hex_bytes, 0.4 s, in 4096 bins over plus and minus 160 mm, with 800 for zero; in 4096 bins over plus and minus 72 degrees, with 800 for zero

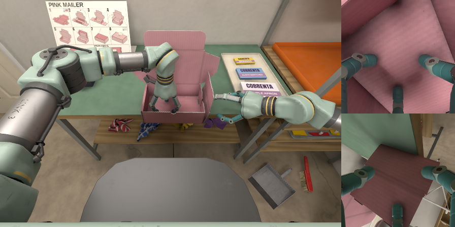R 193 441 393, -69 50 52, -59 1 -81, 79, tips 0 -48 146, 41 24 146, -41 22 147. L -21 509 433, -1 100 0, 5 0 100, 66, tips 0 43 146, 37 -22 146, -33 -19 146. Base. Head 0 52. Camera 526, 0 79 61, 100 0 0

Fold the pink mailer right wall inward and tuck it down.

8269728CE85F7BFB606B68007F08008008008007FB80F8028008008008008008008BD8007FF80E8008008007CC7E280C800800800800800
